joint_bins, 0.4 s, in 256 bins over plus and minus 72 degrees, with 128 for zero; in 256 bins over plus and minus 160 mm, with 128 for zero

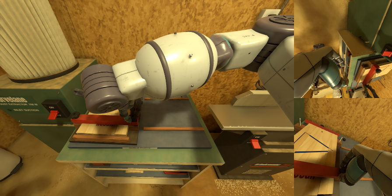R joints 137 19 -96 130 69 -106 131, 551 70 909, 1 1 -100, 93 -38 0, 26, tips 20 32 153, 29 76 155, 5 80 154. L joints 109 140 -97 130 147 -60 83, 297 474 912, 51 -86 0, 0 0 100, 45, tips 21 -25 153, 30 -90 154, 6 -90 155. Torso joints 296. Base. Head 0 40. Camera 259 0 1255, 77 0 -64, 0 -100 0

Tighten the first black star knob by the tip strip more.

135 124 122 124 138 130 143 23 128 128 128 128 128 128 128 128 128 128 128 128 128 128 128 128 97 128 128 128 128 128 128 128 128 128 127 128 128 128 128 128
